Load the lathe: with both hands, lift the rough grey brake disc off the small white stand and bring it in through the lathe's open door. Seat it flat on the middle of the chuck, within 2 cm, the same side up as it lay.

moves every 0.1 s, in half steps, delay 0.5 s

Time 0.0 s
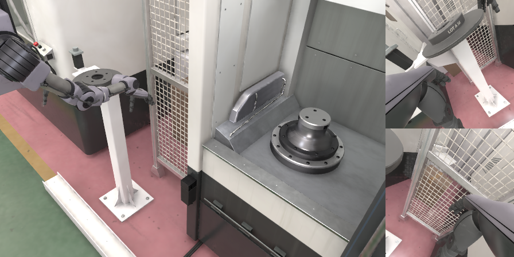C538 R434745604500600500570500572096t515488623i526605624m505606625r484606622l460602603e394671512 L314745617500600500430500428096t515512623i526395624m505394625r484394622l460398603e245675542

hold
R507504488502500498500 L498496498504502500500
R518512471504500494500 L494488496510504503500
R531524446505502488500 L489480489518506507500
R544528424505502480500 L487470485526510509500
R553528409501502474500 L487464483530514510500
R554526403498500470500 L489462483532516510500
R551520407496500468500 L491462483531516512500
R549518409492500465500 L495462484531516514500
R545516410488500465500 L497462486531518514500
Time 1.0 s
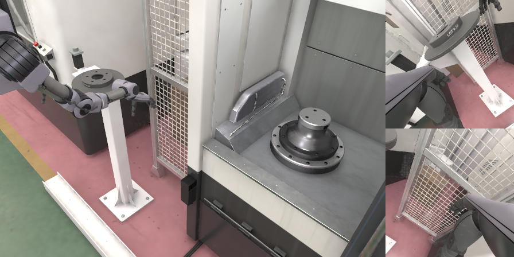C538 R440749595508600503570492571096t515488623i526605624m505606625r484606622l460602603e391678502 L312741616496599512427505432096t515512623i526395624m505394625r484394622l460398603e242673538

R543512416486500463500 L499462488531518516500
R538508422484498463500 L503464488529518516500
R536506426480496465500 L507464488529518516500
R534504430478496467500 L509466490529520516500
R532502438478496467500 L511468491527518516500
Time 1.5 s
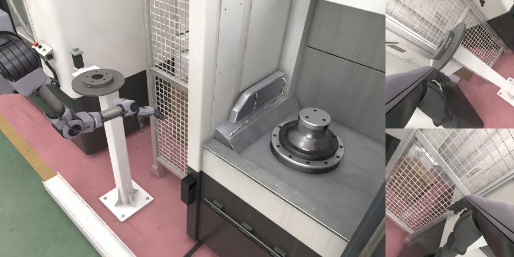C538 R454754570536593498565476572096t515488623i526605624m505606625r484606622l460602603e385687484 L310731613490591540417514446096t515512623i526395624m505394625r484394622l460398603e237669528

R527500443478496467500 L512470493527518516500
R525498447478494469500 L514470493527518516500
R523494453478494469500 L516472493527518516500
R521492455476494469500 L520474493527518516500
R516488461476492471500 L522474493525518515500
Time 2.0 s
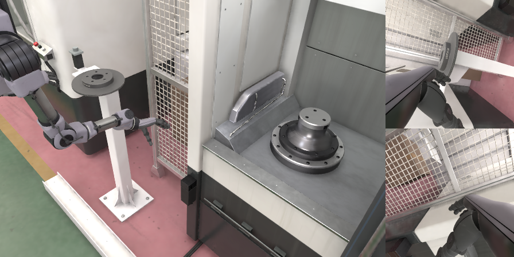C538 R464755551562577486554470578096t515488623i526605624m505606625r484606622l460602603e380690475 L311721611487576563407513465096t515512623i526395624m505394625r484394622l460398603e237667521

R516484463476490471500 L524474493525518515500
R516480465476490469500 L526474493527520516500
R514478471476490469500 L528476496527520516500
R509476476476490471500 L530476498525520515500
R509472476474488470500 L534476496525518517500
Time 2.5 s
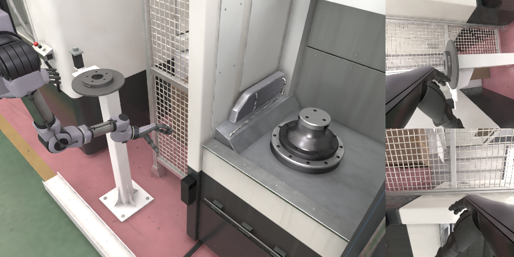C538 R471752539581554477542474587096t515488623i526605624m505606625r484606622l460602603e377691471 L316713610489557581402506482096t515512623i526395624m505394625r484394622l460398603e239668516

R509468480476486471500 L534478494525518517500
R507466486478486471500 L534478496525518515500
R502466492478486471500 L536480498525520515500
R500464494478484471500 L538480498525520515500
R500460496478482471500 L540480496525520515500
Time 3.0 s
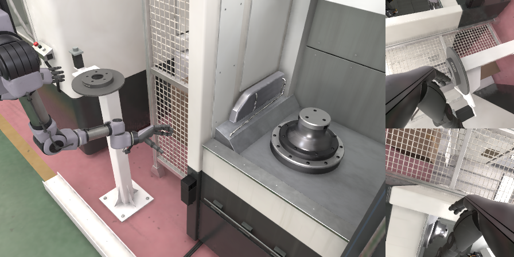C538 R475745531594525478527485595096t515488623i526605624m505606625r484606622l460602603e373691469 L323706609497535593400493499096t515512623i526395624m505394625r484394622l460398603e242670514

R500458498477482473500 L538480496525518515500
R496458504477482473500 L538480498525518515500
R496456506479480473500 L540480498525518515500
R493456510479478475500 L540482500525518515500
R493456510477478475500 L542482500525518515500e509512525
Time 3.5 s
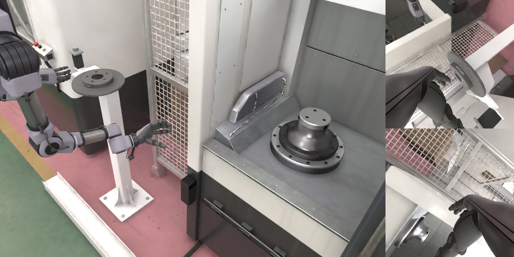C538 R476735530599497489511499599096t515488623i526605624m505606625r484606622l460602603e371692466 L333700608509514599403478512096t515512623i526395624m505394625r484394622l460398603e245673515

R491454512477478473500 L542480500527520516500e506510530
R489454513479478475500 L540480500527520516500e513512523
R489456515479478477500 L540482500525518515500e526518505
R487456515477478477500 L540480500525518515500e532518500
R487456517477478475500 L542480500525518515500e526518509
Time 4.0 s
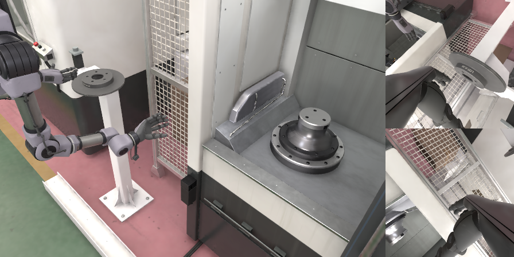C538 R474723532596475510495518598096t515488623i526605624m505606625r484606622l460602603e369692462 L344694608524494597410461520096t515512623i526395624m505394625r484394622l460398603e249676518

R485458517475478475500 L542480500527518516500e517514525
R483456519475478477500t500503501i500497501m500496500r500496500l501497501 L540480502527516516500t500497501i500503501m500504500r500504500l501503501e512514533
R483452519475478475500t500507501i499493501m500493500r501493500l501495503 L540480502527516516500t500493501i499507501m500507500r501507500l501505503e512512535
R481454519477480475500t500510501i499490501m500490500r501490500l502493504 L540480502525518515500t500490501i499510501m500510500r501510500l502507504
R481454521477480475500t500511500i499489500m500489500r501490500l501494503 L542478502527518516500t500489500i499511500m500511500r501511500l501506503
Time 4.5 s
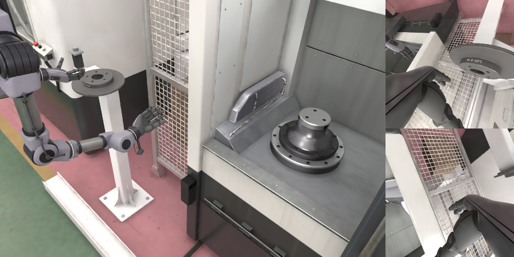C538 R471711537585460534483539590096t515488623i526605624m505606625r484606622l460602603e371692455 L355689607541476588420444522096t515512623i526395624m505394625r484394622l460398603e255680521

R479452523475480475500t500511500i499490500m500489500r501489500l501494503 L542476502529518516500t500489500i499510500m500511500r501511500l501506503
R479452523475482473500t500511500i499490500m500489500r501489500l501494502 L542478502529518516500t500489500i499510500m500511500r501511500l501506502
R477452523475482473500t500511500i499490500m500489500r501489500l501493502 L540478502527516518500t500489500i499510500m500511500r501511500l501507502
R475450525477482473500t500506500i500496500m500495500r500495500l502492501 L540476504527516518500t500494500i500504500m500505500r500505500l502508501
R475448525478484471500t500505500i500496500m500495500r500495500l501494500 L544474502529516518500t500496500i500504500m500505500r500505500l501506500
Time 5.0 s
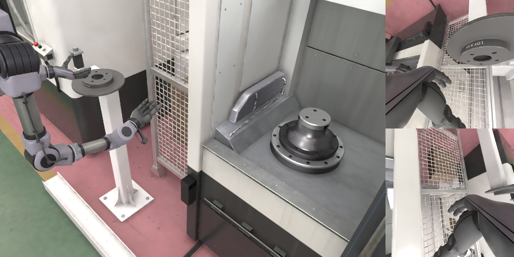C538 R465700543568454557479562576083t515498624i525595626m505596625r485596622l462595607e375692448 L366683607557464573432429518082t515502624i525405626m505404625r485404622l462405607e259684529

R472448527478484469500t500504500m500499500l501495500 L544474502529518518500t500496500m500501500l501505500
R470448528478486469500t501516498i499492499m500495499 L544474502529516520500t501484498i499508499m500504499
R470450528478486469500t500501500i500498500m500498500 L542474502529516520500t500499500i500502500m500502500
R470450528478488469500t500508500i500495500m500496500 L544472500529514522500t500492500i500505500m500504500
R472450527478488471500t499493501i500502500m500500501 L542472500527514522500t499507501i500498501m500500501
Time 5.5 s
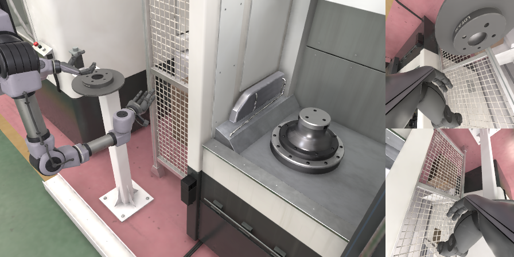C538 R458687550548454575486580558058t515511624i524583626m505583625r486583622l464583609e383690442 L378677607573457554445417507057t515489624i524417626m505417625r486417622l464417609e265686539

R470446526476490471500m500501500 L544470500527512524500i500498500
R471444524474494468500 L544470500525512525500
R475450521475496473500 L538470500521508523500
R481460515481498481500 L528476502517506519500
R488476507489500489500 L516484501509504513500
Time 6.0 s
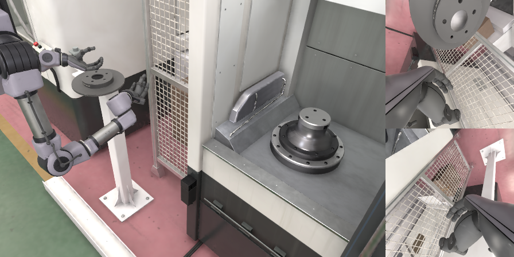C538 R450675557528460587504591540044t515519624i523577625m505579625r486581622l465581610e391689442 L389670606586460532461408491044t515481624i523422626m505421625r486419622l465419610e274688548

R494488504 L508492500504502506500
hold
R500500500500498500500
hold
hold
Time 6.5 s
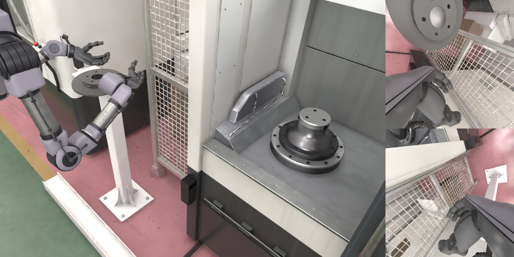C538 R444664562519472594522595524052t515514625i523580625m505581625r486581622l465581610e394690448 L398664606594471520476406477052t515486625i524419626m505420626r486419622l465419610e286690554

B500499503
B500495512
B499490524
B499484537
B499479549
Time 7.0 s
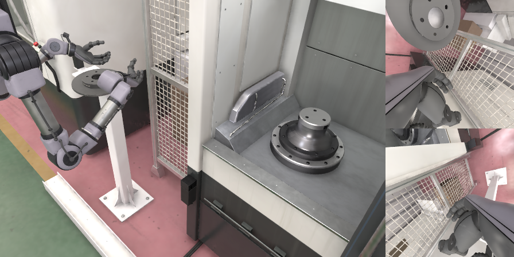C538 R444664562518472594523595524052t515514625i523580625m505581625r486581622l465581610e394690449 L398664606594472520477405477052t515486625i524419626m505420626r486419622l465419610e286690554

B499475558
B499472567
B499468575
B499466580
B499465581
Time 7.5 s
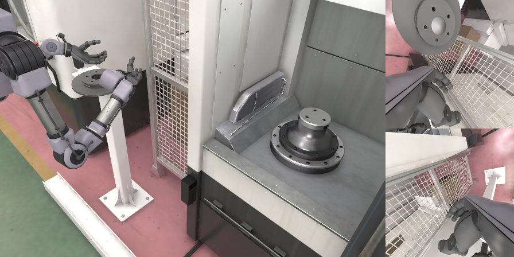C538 R440664569509472596520595526052t515514625i523580625m505581625r486581622l465581610e402690451 L391664608592472529479405475052t515486625i524419626m505420626r486419622l465419610e284690546

B499465582
B499466580
B499467578
B499470572
B499473565
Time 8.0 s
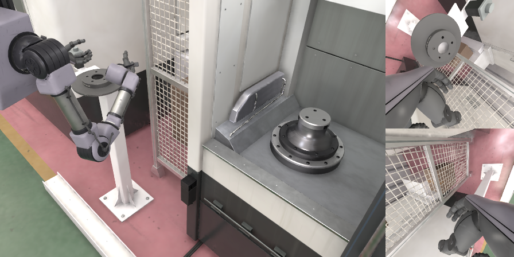C538 R427664584483472595513594530052t515514625i523580625m505581625r486581622l465581610e421690461 L369664609581472552487405470052t515486625i524419626m505420626r486419622l465419610e283689521

B499477555
B499481546
B499485535
B500491522
B500496509
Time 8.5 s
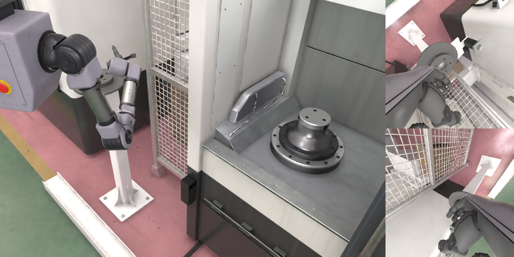C538 R411664596459472587504594532052t515514625i523580625m505581625r486581622l465581610e438690475 L348664605564472571495405468052t515486625i524419626m505420626r486419622l465419610e288689497

hold
hold
hold
hold
hold
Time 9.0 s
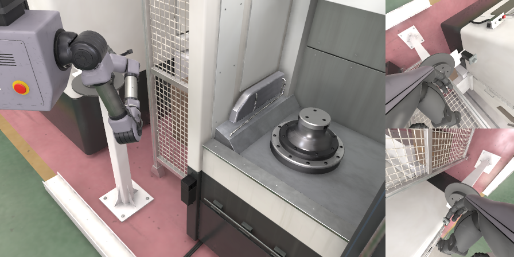C538 R403664599450472582501595533052t515514625i523580625m505581625r486581622l465581610e443690483 L340664602556472578499405467052t515486625i524419626m505420626r486419622l465419610e292690488

R500504500 L500504500
R500514500e500514500 L500514500e500514500
R500524500e500526500 L500524500e500526502
R500534500e502536502 L500534500e500536502
R500538500e500538500 L500538500e500538500
R500548500e498544496 L500548500e502542496
R500554500e496544494 L500554500e502544494
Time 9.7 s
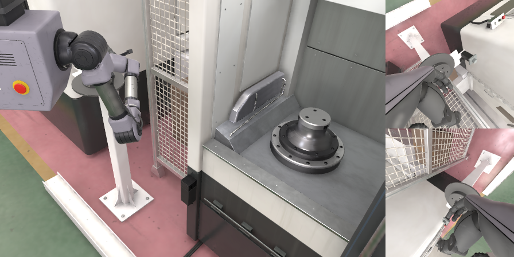C538 R403665599450472582501595533052t515514625i523580625m505581625r486581622l465581610e443690482 L340664602556472578499406467052t515486625i524419626m505420626r486419622l465419610e292690488

R500548500e498544496 L500548500e502544496
R500546500e498544498 L500546500e500544498
R500544500e500544500 L500544500e500544500
R500546500e500544500 L500546500e500544500
R500540500e500544500 L500540500e500544500
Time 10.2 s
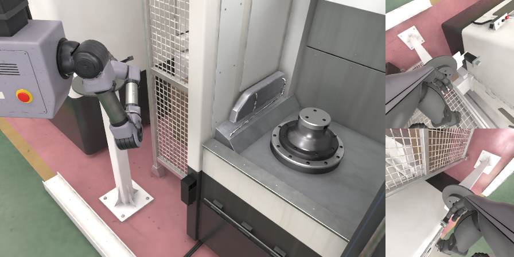C538 R403675599450472582501595533052t515514625i523580625m505581625r486581622l465581610e443700482 L340675601556472578499405467052t515486625i524419626m505420626r486419622l465419610e293700487

R500542500e500542500 L500542500e500542500
R500542500e500542500 L500542500e500542500
R500542500e500542500 L500542500e500542500
R500540500e500542500 L500540500e500542502
R500538500e500542502 L500538500e498542502
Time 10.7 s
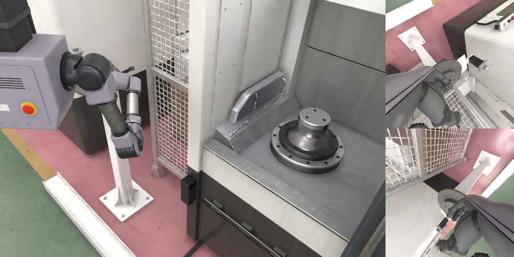C538 R403687599450472582501595533052t515514625i523580625m505581625r486581622l465581610e443712481 L340687602556472578498405467052t515486625i524419626m505420626r486419622l465419610e293712487

R500544500e500544500 L500544500e500544500
R500546500e500544498 L500546500e500544498
R500544500e500544500 L500544500e500544500
R500542500e500544500 L500542500e500544500
R500542500e500544500 L500542500e500544500
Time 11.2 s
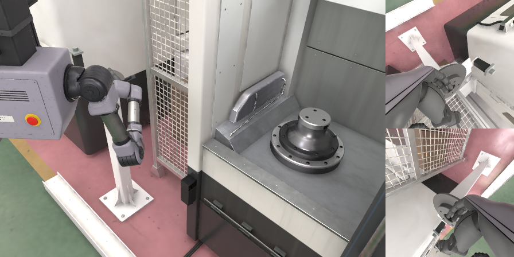C538 R403698599450472582501595533052t515514625i523580625m505581625r486581622l465581610e443723481 L340697602556472578498405467052t515486625i524419626m505420626r486419622l465419610e293723487

R500544500e500544500 L500544500e500544500
R500546500e500544500 L500546500e500544500
R500542500e500544500 L500542500e500544500
R500544500e500544500 L500544500e500544500
R500542500e500544500 L500542500e500544500
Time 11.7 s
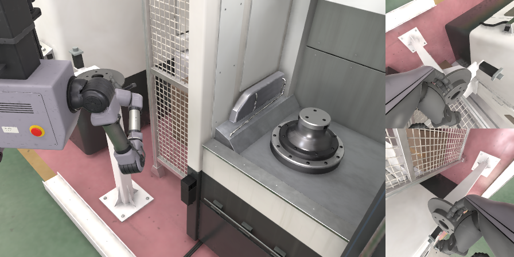C538 R403709599450472582501595533052t515514625i523580625m505581625r486581622l465581610e443734481 L340709602556472578499405467052t515486625i524419626m505420626r486419622l465419610e293734487

R500544500e500544500 L500544500e500544500
R500538500e502544502 L500538500e498544502
R500534500e504542506 L500534500e498542506
R500526500e504536506 L500526500e496536506
R500516500e502522504 L500516500e498522504
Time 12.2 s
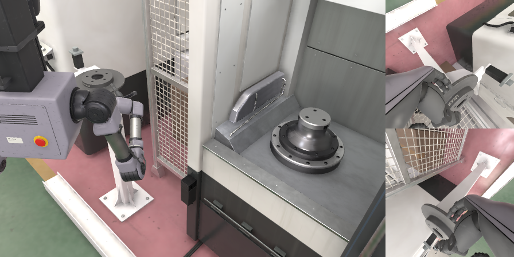C538 R403720599450472582501595533052t515514625i523580625m505581625r486581622l465581610e443745481 L340720602556472578499405467052t515486625i524419626m505420626r486419622l465419610e293745487

hold
hold
R501502514 L501502514
R502504530 L500504530
R503502552 L501504552
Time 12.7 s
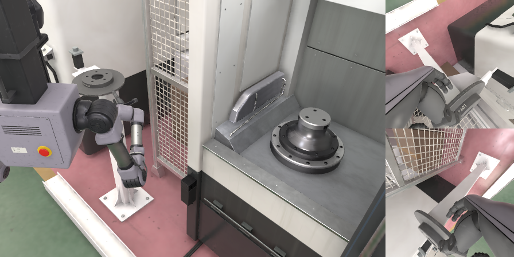C538 R403729599450472582501595533052t515514625i523580625m505581625r486581622l465581610e443754482 L340728601556472578498405467052t515486625i524419626m505420626r486419622l465419610e292754488

R502504566t500502500i500498500m500498500r500498500l500499500 L502504566t500498500i500502500m500502500r500502500l500501500
R502504572t500506500i500495500m500495500r500495500l501496500 L502504572t500494500i500505500m500506500r500505500l501504500
R502502572t500509500i499492500m500492500r501492500l502492500 L502504574t500491500i499508500m500509500r501508500l502508500
R502500570500502500500t500511500i499490500m500490500r501490500l502490500 L502502572t500489500i499510500m500511500r501510500l502510500
R502502568t500511500i499489500m500489500r501489500l502490500 L502502570t500489500i499511500m500506500r501511500l502510500
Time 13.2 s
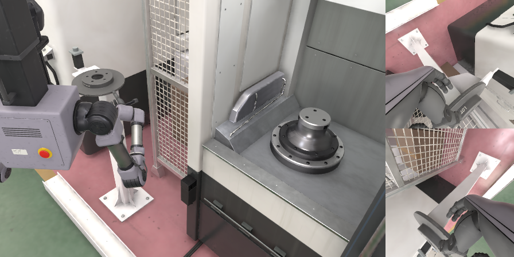C538 R404729603450472582501595533052t515514625i523580625m505581625r486581622l465581610e442754487 L340729605556472578498405467052t515486625i524419626m505420626r486419622l465419610e294754493

R503502562t501504499i500498500m500499500r501494500l501495500 L503500562t500496500i499506500m500506500r500505500l501504500
R503500550t502517495i499491498m500495499r500495500l501495500 L503500550t500496500i500505500m500504500r500505500l501504500
R502500536t500501500i500498500m500498500r500498500l500498500 L502502536t500497499i500503499m500503499r500502500
R501502526t500503500i500497500m500498500l500498500 L501502526t501489497i499506498m500504498
R501504514t501515495i500494498m500497499r500497500l501497500 L499500514t500499500i500501500m500501500
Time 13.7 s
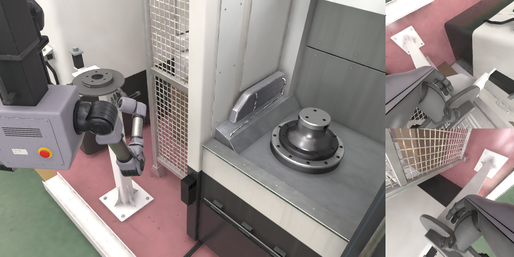C538 R404730621450472582501594533033t515523625i523571625m505571625r487572622l467572610e437752503 L341730624556472578498406467032t515477625i523429626m505430626r487429622l467428610e300752508

Rt503528488i499486495m500494497 Li500499501l500501500
Rt502522491i499490496m500495498r500498500 Lt500504501
Rt503525490i499489497m500494499r500497500l501498500 Lt500501500i500501500m500501500r500502500l500502500
Rt505532484i499484494m500494498l501497500 Lt500496500i500505500m500505500r500505500l501505500
Lt500495500i499506500m500506500r500505500l501506500
